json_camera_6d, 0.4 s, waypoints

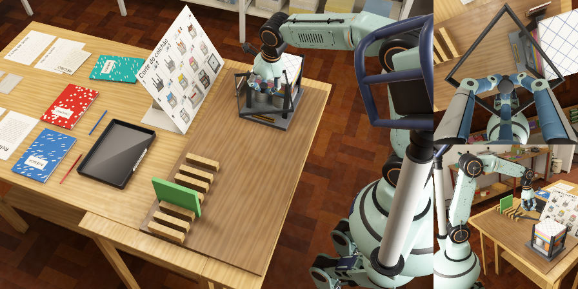R 150 -186 1352, -5 49 87, 94 -26 20, 16, tips 0 -15 146, 13 8 146, -15 9 146. Base. Camera 1257, -6 -59 -80
{"arm": {"position": [0.150, -0.186, 1.352], "rotation": [-0.325, -0.834, 0.446, 0.945, -0.263, 0.196], "gripper": 0.016, "thumb": [0.000, -0.015, 0.146], "index": [0.013, 0.008, 0.146], "middle": [-0.015, 0.009, 0.146]}, "base": [0.000, 0.000, 0.000]}

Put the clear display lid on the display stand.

{"arm": {"position": [0.204, -0.321, 1.432], "rotation": [0.127, -0.885, 0.448, 0.992, 0.116, -0.051], "gripper": 0.001, "thumb": [0.000, 0.000, 0.138], "index": [-0.007, -0.004, 0.133], "middle": [0.006, -0.003, 0.133]}, "base": [0.000, 0.000, 0.000]}
